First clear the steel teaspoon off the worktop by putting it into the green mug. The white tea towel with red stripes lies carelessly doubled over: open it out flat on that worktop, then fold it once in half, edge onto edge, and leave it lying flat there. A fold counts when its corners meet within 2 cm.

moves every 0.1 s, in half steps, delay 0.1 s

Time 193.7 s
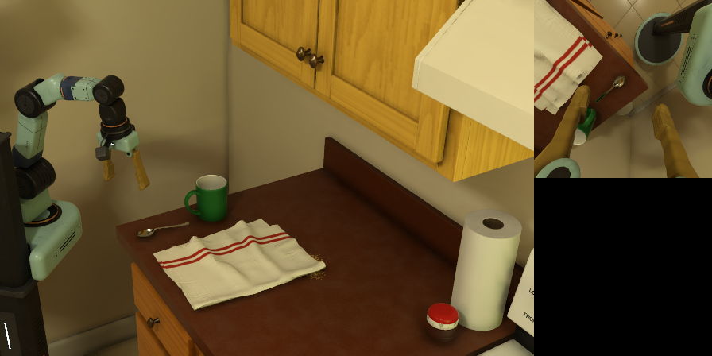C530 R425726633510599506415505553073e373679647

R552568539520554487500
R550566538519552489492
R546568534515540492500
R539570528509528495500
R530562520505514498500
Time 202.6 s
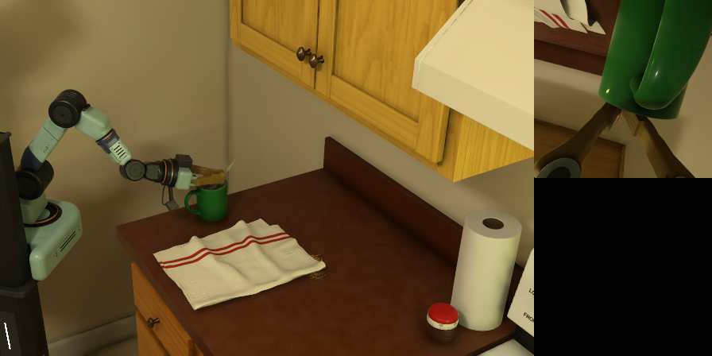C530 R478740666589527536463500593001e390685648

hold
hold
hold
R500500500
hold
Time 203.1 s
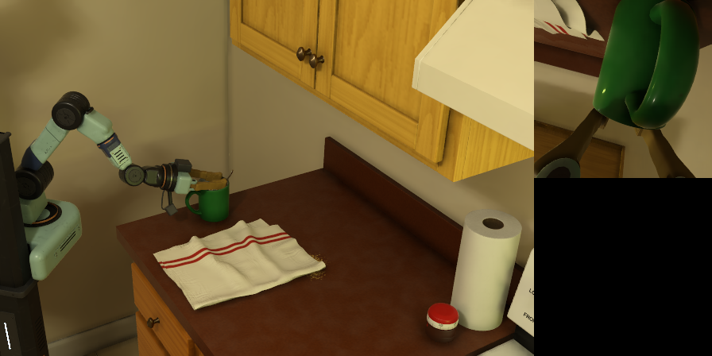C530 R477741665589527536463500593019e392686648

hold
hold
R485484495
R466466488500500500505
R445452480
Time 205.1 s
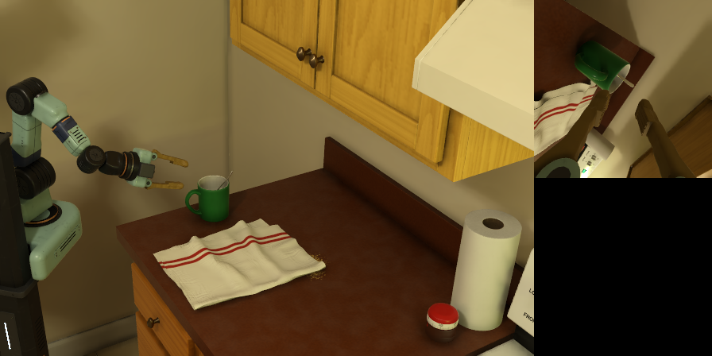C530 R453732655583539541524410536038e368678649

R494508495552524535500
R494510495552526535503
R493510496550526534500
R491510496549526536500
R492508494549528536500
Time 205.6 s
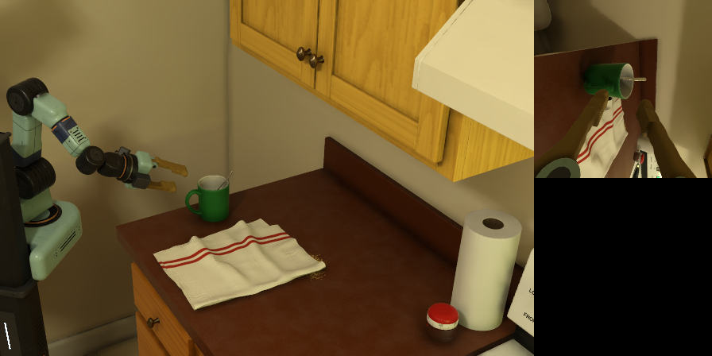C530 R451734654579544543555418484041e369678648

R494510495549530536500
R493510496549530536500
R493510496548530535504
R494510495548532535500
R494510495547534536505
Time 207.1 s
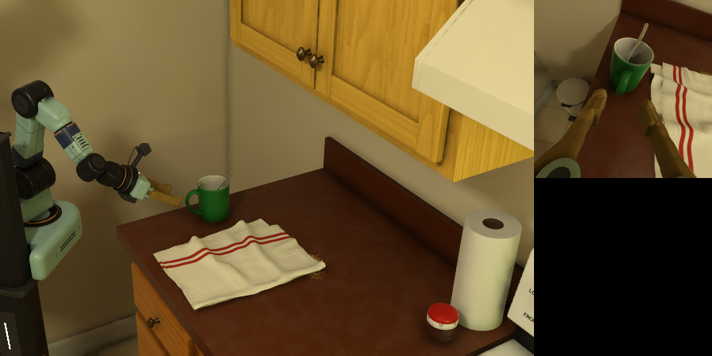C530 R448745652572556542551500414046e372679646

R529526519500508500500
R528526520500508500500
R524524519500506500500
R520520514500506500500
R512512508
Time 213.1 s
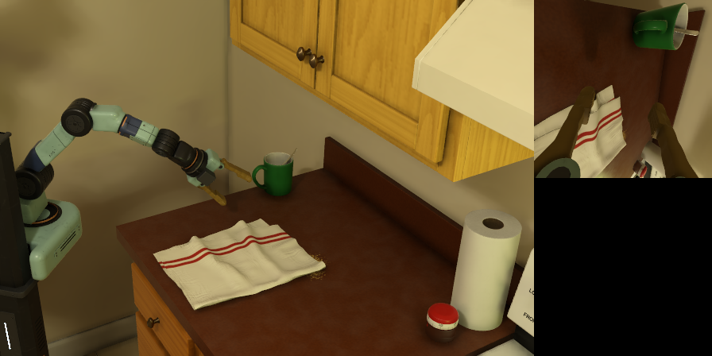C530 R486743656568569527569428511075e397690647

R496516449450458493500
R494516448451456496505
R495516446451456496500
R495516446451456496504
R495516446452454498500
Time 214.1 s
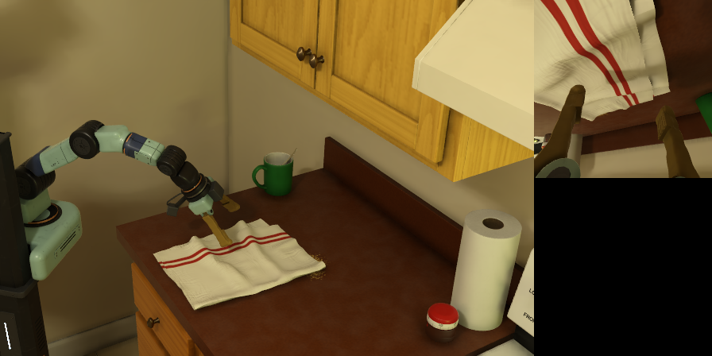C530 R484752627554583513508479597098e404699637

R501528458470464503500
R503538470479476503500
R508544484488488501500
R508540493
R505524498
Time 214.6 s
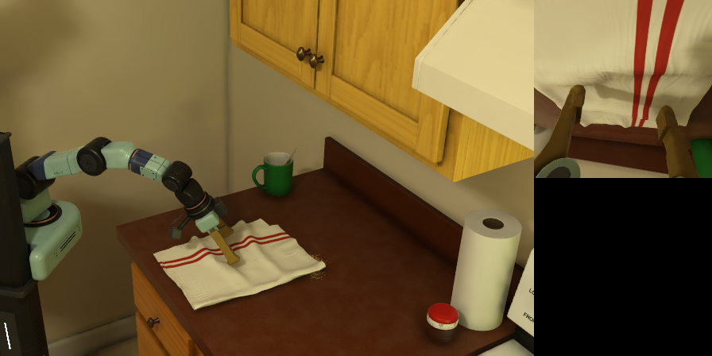C530 R485761618550586509484500599098e408708633

hold
R500500500500500500500
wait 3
R500502500
R500504500
R499504502
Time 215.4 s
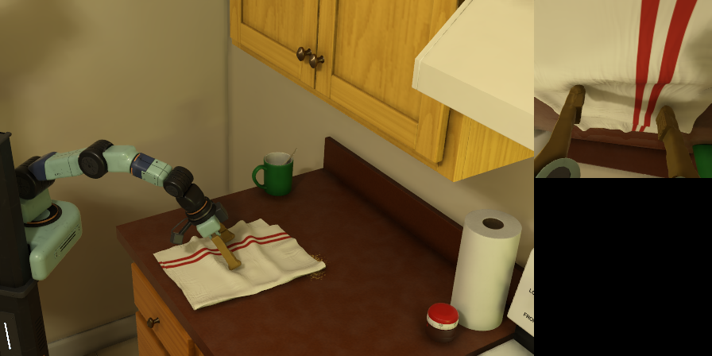C530 R485763618550586508484500599098e409709633

R499504502499502502500
R499504511499510506500
R496506522499520511500
R494506530501526512500
R493506532501530512500
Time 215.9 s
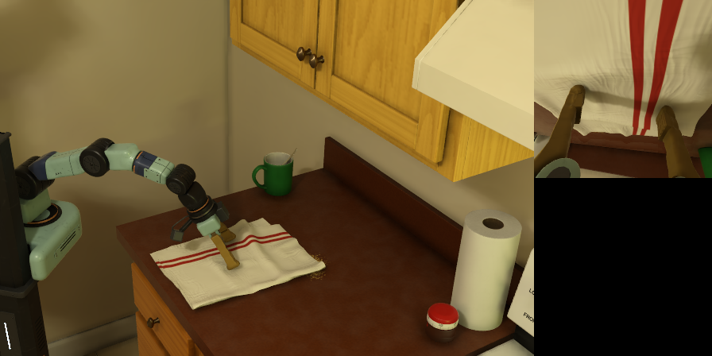C530 R485764620547588504491500600098e409708635

R492506534499532511500
R493506537501534507500
R492506538502534505500
R492504538501534503500
R491504536499534502500
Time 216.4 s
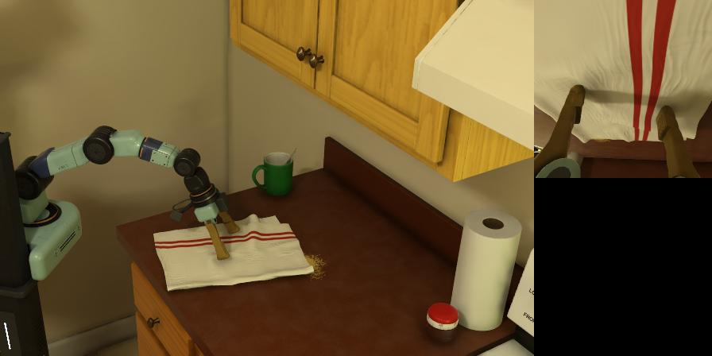C530 R483764629540591491521500598098e410705643

R491506536500536500500
R490506538502536501500
R490506538501534503500
R492506538500534500500
R492506538500534500500
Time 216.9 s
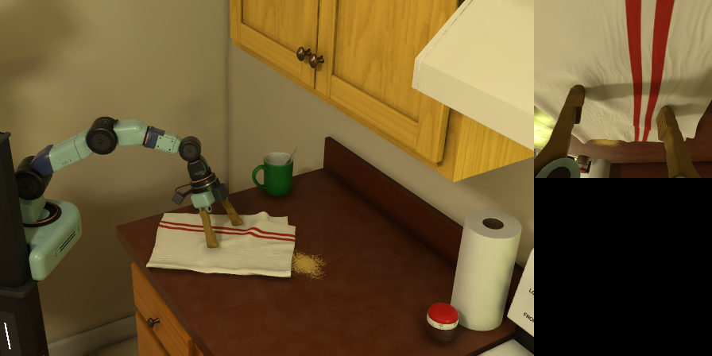C530 R480764639535591479551500586098e409703651

R490506538500534500500
R491506536498534499500
R492504534494532495500
R493504532487530491500
R492504530481526488500
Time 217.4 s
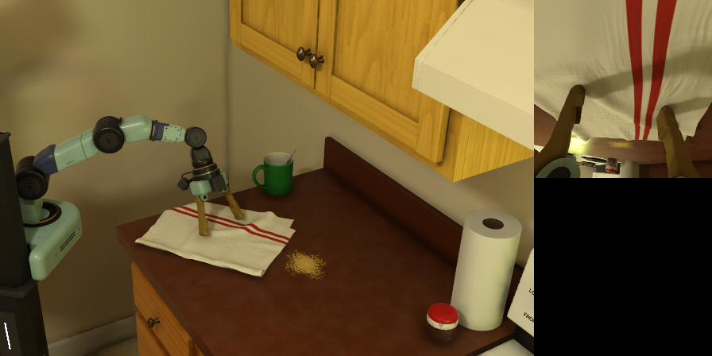C530 R478764648529590467575500566098e411707660

R494504526480522486500
R494504521481518488500
R496504518485516490500
R498506513
R500506504498504499500
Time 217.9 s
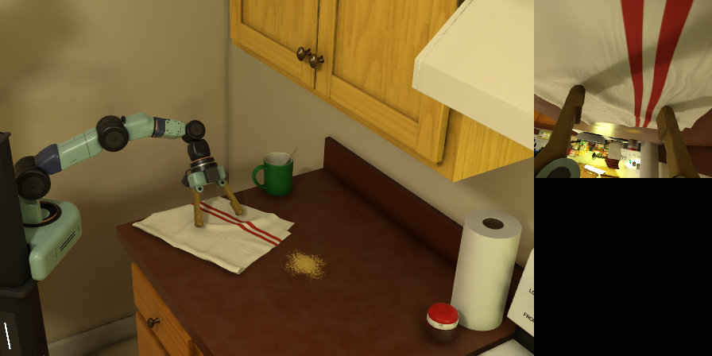C530 R476764655531579447587500550098e410711669

hold
hold
hold
hold
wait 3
R498476499
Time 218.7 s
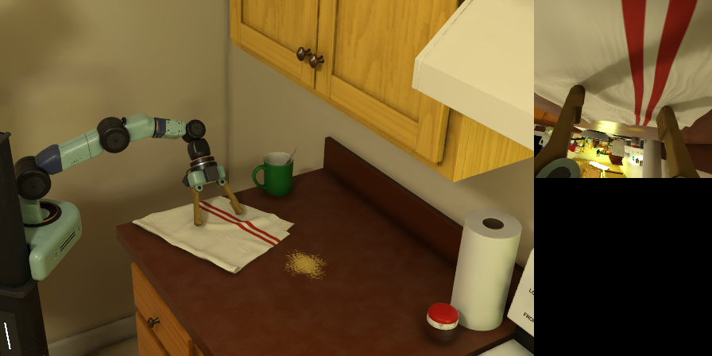C530 R476764655530578446587500549098e411712670

R494452499506504501500
R485436504525512499500
R479432507544522497500
R475434510555528496500
R476440513560528496500
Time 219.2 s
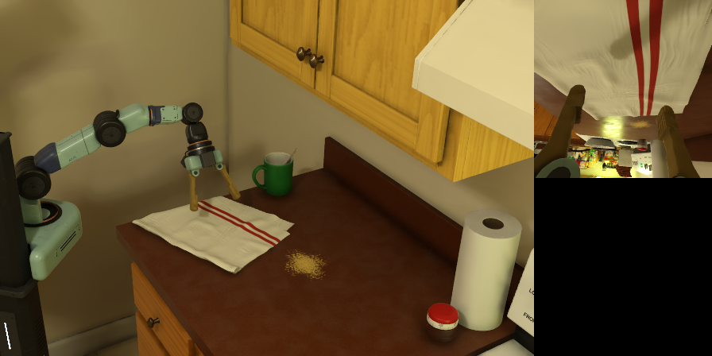C530 R473751656527587458591491540098e409706666

R477440515562526493500
R477438515563526489500
R478440514563524486500
R486448511562522488500
R509480504563520498500
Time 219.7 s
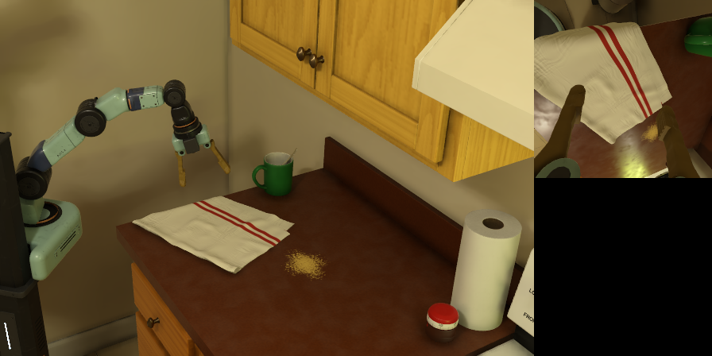C530 R467735660530595505595470505098e400692654

R533516496565518508500
R548536493564518510500
R552540490564522507500
R550538489564524502500
R547534490561526499500
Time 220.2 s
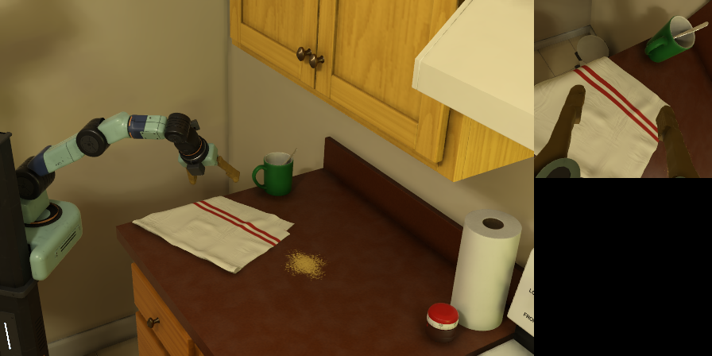C530 R475737659532579552594481471098e407702640

R547536490555528496500
R543540490548528497500
R529546492530520497500
R515552496513510497500
R506554501
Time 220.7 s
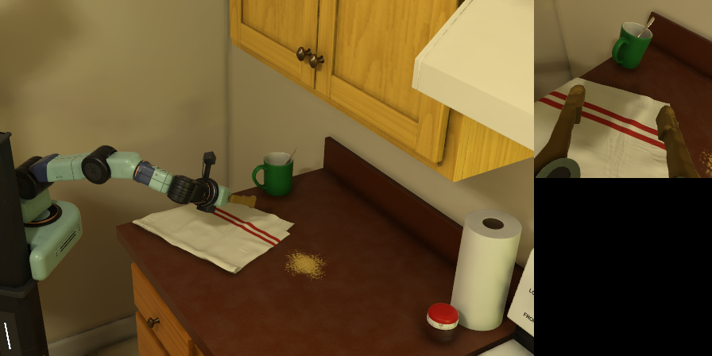C530 R486748656548548573584499446098e410713632

R504554502500500500500
R503552499
R503546499
R500528500
hold
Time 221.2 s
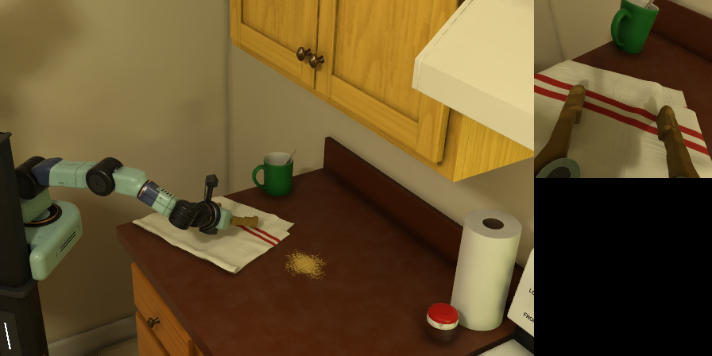C530 R487762656549546574583500445098e412720631

hold
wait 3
R500502500
hold
R502504501
R503504499499502502500
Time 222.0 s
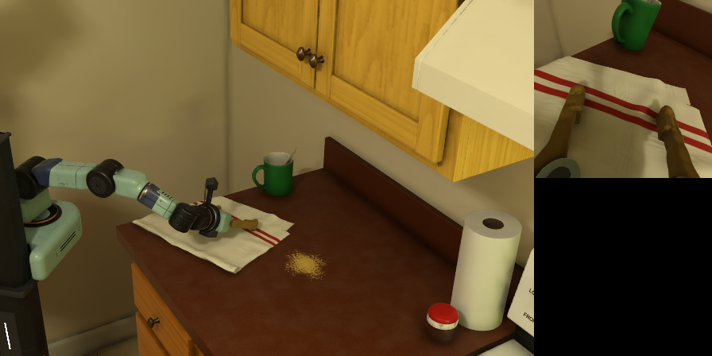C530 R487763656549547574583500445098e412721631

R504504491492508507500
R509506482485514513500
R510506476481518515500
R512506472480520519500
R514506467480524519500
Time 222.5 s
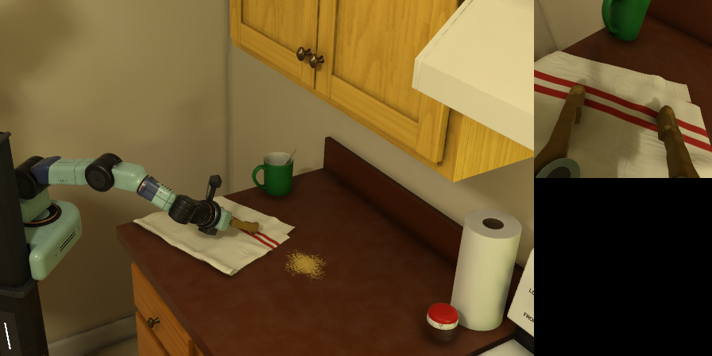C530 R488763653551556565578500438098e412717632

R514506462482526518500
R513506460486530515500
R516506454489532513500
R518506451493534510500
R519504449496536507500
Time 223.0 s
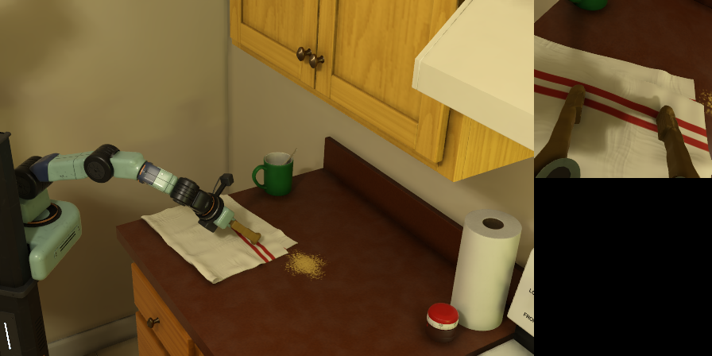C530 R491764643555572542561500421098e411713635

R519504449497536505500
R519506449499536502500
R517504448500538500500
R517504448500538500500
R517504448501536498500
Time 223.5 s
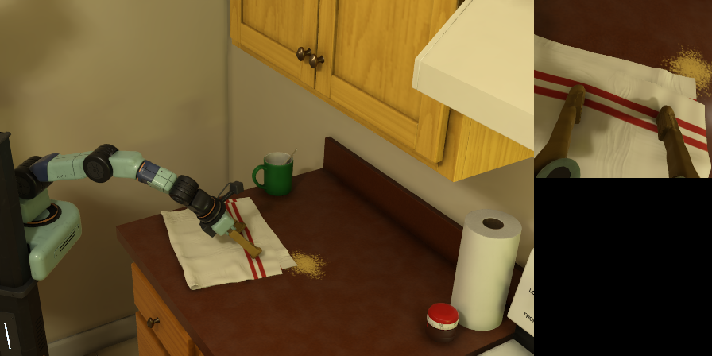C530 R495764630563574522532500405098e411713634

R517504448500536496500
R517504448501536494500
R517504448499536493500
R516504450500536491500
R515504452498534490500
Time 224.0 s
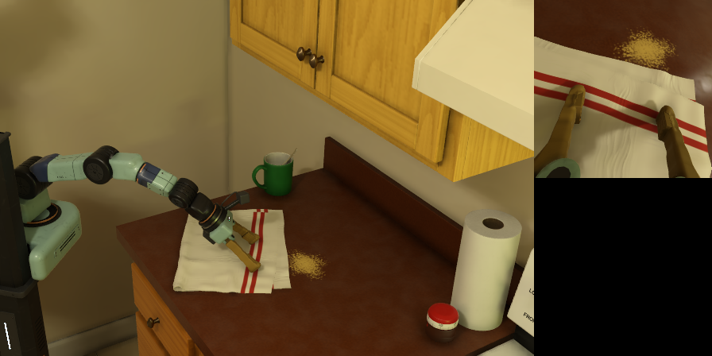C530 R499764616570571500500500400098e411714634

R512504457498530490500
R511504465499524493500
R508504479500516496500
hold
hold
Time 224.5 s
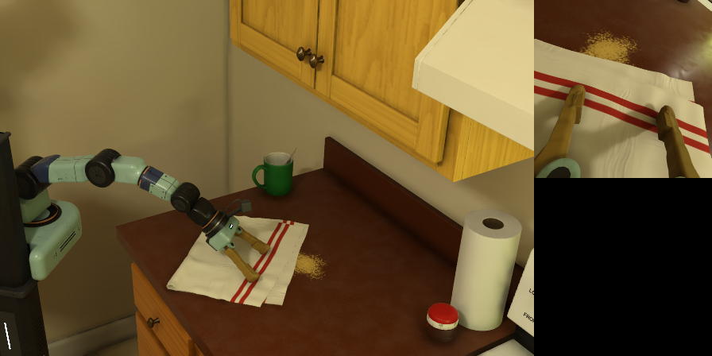C530 R502763607573566483477500403098e412716634

R501506498500500500500
hold
hold
R498478499499500502500
R493458501496496504500
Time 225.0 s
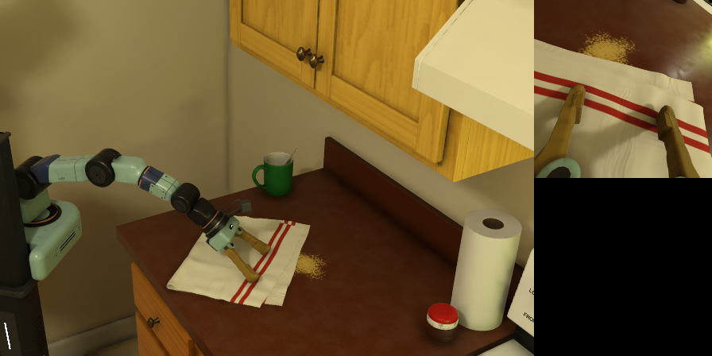C530 R502763606574565482476500403098e412716634

R487458500484486510500
R480472499472476515500
R478486496464468523500
R476498495460462527500
R477502493458462526500
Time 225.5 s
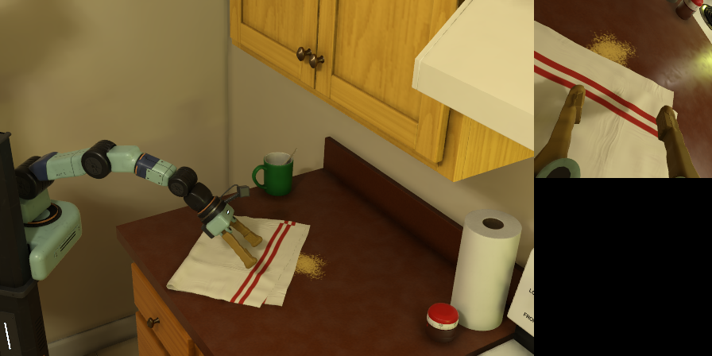C530 R498755606569570481494480402098e410710634

R476500495458462526500
R473500496459460529500
R474500494458460531500
R475500492458462531500
R474500494460462531500
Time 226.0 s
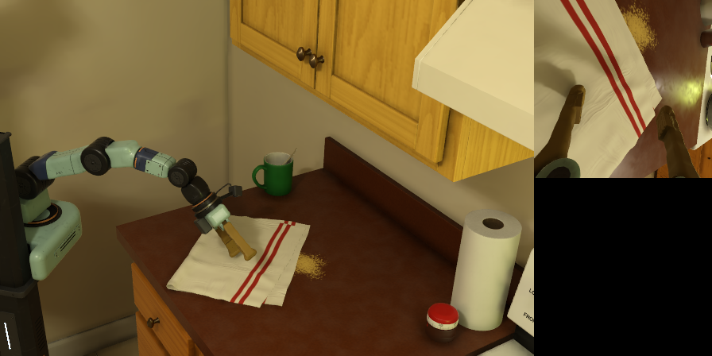C530 R492755604557578475537448423098e410709636

R474500494462462532500
R477500493462462532500
R478500491463462535500
R480500490463462535500
R480500490464464536500
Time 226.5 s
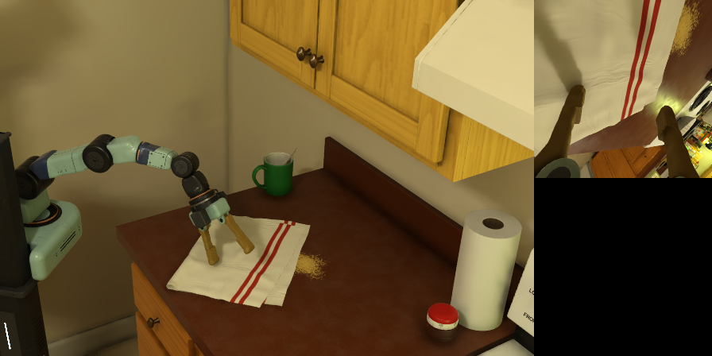C530 R485755602544582464575444465098e410709638

R480500490463464538500
R479500492463464538500
R478500491463464538500
R478498489465464539500
R480500490465468539500
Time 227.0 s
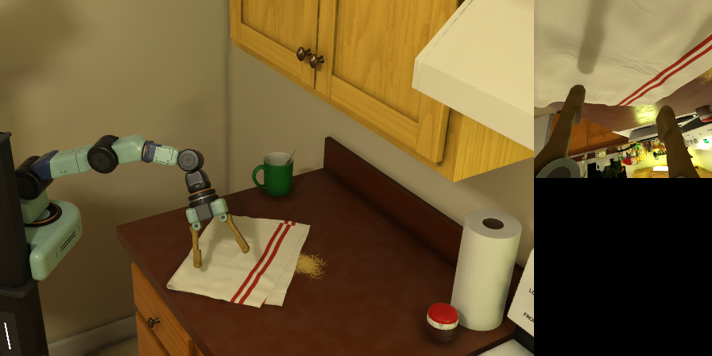C530 R480755600531580448595470511098e412710641

R487516491473474531500
R494530495482482522500
R497538496489492513500
R501538498496498504500
R503524499
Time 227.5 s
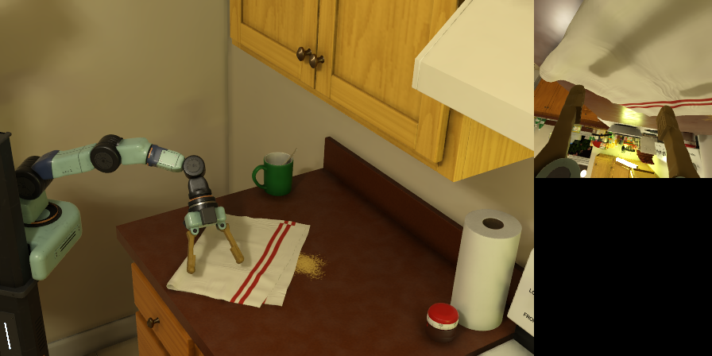C530 R477760597523574437594499534098e413712643

hold
hold
hold
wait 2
R500502500
R500504500
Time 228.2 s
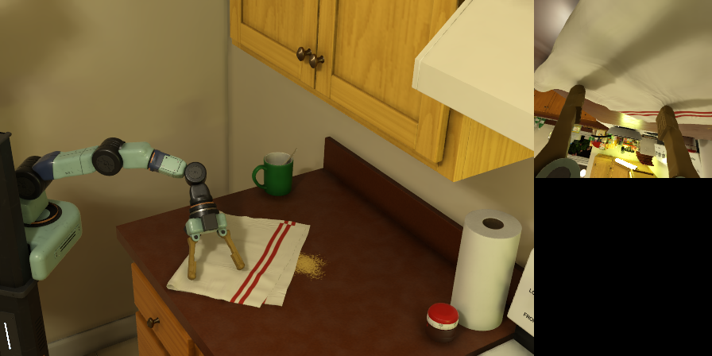C530 R477763597523574437594500534098e413713643

R500506500
R493506505500506500500
R479506514502516501500
R469506522504526502500
R460506527502534501500
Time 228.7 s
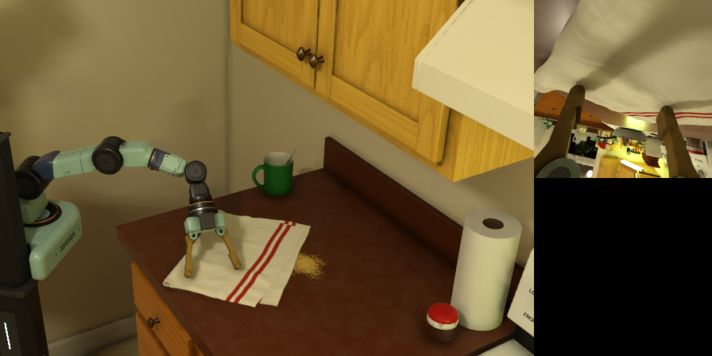C530 R474764599518574435596500527098e414713644

R457506528500536500500
R457504528497536501500
R458506526500534500500
R462506523510530498500
R467508522521526497500
